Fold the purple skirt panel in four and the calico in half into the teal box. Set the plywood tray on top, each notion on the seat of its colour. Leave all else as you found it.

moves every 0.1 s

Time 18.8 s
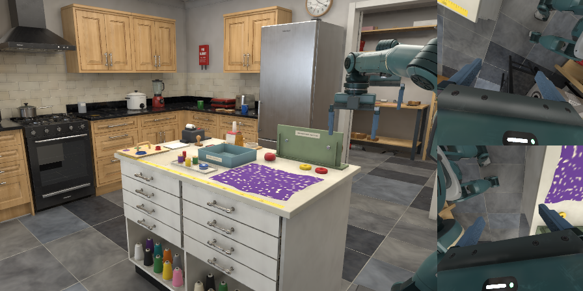C513 R654533542500600500413500549110e716487581 L600548482500600500587500451110e606496407

B495485509
B494484510
B493483511
B493481512
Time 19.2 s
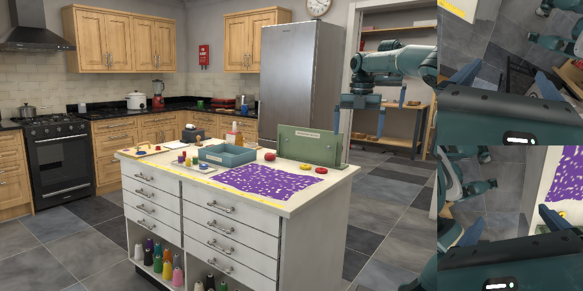C513 R657533545500600500411500546110e718487585 L605548484500600500588500453110e613496409

B493480513
B493479513
B492478514
B492476515
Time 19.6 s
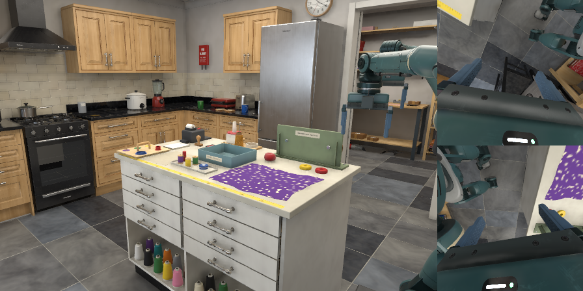C513 R661533549500600500410500543110e721487592 L611548486500600500590500456110e622496412

B491475516
B491474516
B490473517
B490472518
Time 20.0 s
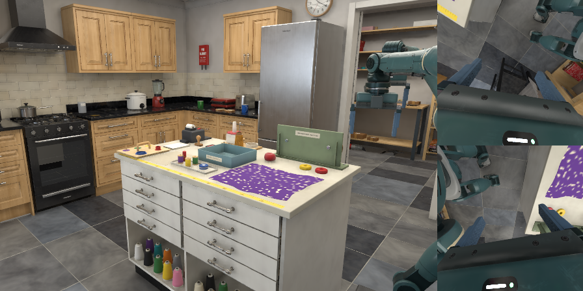C513 R666533555500600500408500538110e724487600 L620548489500600500592500461110e634496415

B490471519
B489470519
B489469519
B489468520
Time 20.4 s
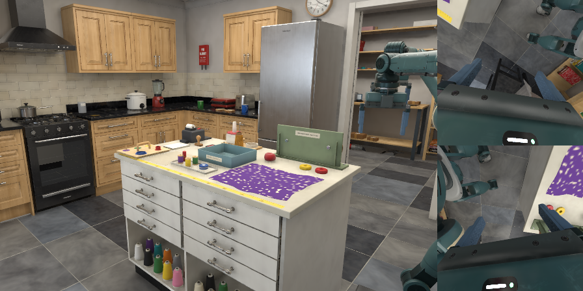C513 R671533561500600500406500534110e726487610 L628548493500600500594500466110e647496420

B488467521
B488466522
B488465522
B488464523
